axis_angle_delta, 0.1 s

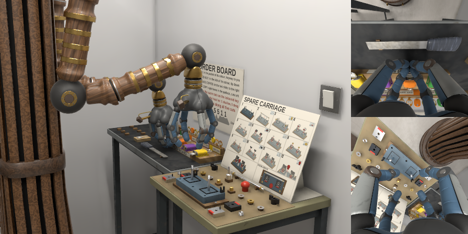R 373 -304 184, 0 0 -100, 10 100 0, 78, tips 0 -49 179, 49 0 179, 0 48 179, -48 0 179. L 509 154 36, 17 0 -98, -69 71 -12, 8, tips 0 14 179, 14 0 179, 1 -13 179, -13 1 178. Base. Camera -354 -1538 598, 46 86 -23, 88 -47 0

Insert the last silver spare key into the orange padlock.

right position: 0.1 0.0 0.0; gripper: 7.8; thumb: 0.0 0.0 0.0; index: 0.0 0.0 0.0; middle: 0.0 0.0 0.0; ring: 0.0 0.0 0.0
left position: 0.1 0.0 0.0; gripper: 0.8; thumb: 0.0 0.0 0.0; index: 0.0 0.0 0.0; middle: -0.2 -0.1 0.0; ring: -0.1 -0.3 0.1
base: 0.0 0.0 0.0
